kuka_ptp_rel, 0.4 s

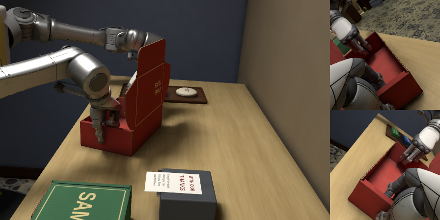R joints 67 55 -55 104 103 -68 -33, 621 -126 41, 1 -3 -100, -1 100 -3, 3, tips 17 41 134, 25 60 134, 5 59 132, -11 47 60. L joints 65 51 -52 102 101 -71 -35, 628 112 42, 2 2 -100, 6 100 2, 7, tips 16 -38 134, 25 -61 135, 7 -61 135, -11 -47 59. Torso joints 547. Base. Camera 1029 -963 473, -25 90 -35, 96 29 6

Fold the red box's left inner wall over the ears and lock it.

R: PTP_REL {A1 0.04, A2 -0.14, A3 -0.03, A4 -0.30, A5 0.06, A6 -0.08, A7 -0.15}
R: GRIP(0.0)
R: SET_index({index_x -0.5, index_y -3.8, index_z -3.3})
L: PTP_REL {A1 -1.25, A2 -0.42, A3 -0.77, A4 0.18, A5 -1.57, A6 1.14, A7 0.56}
L: GRIP(0.1)
L: SET_thumb({thumb_x -0.2, thumb_y -1.0, thumb_z 0.1})
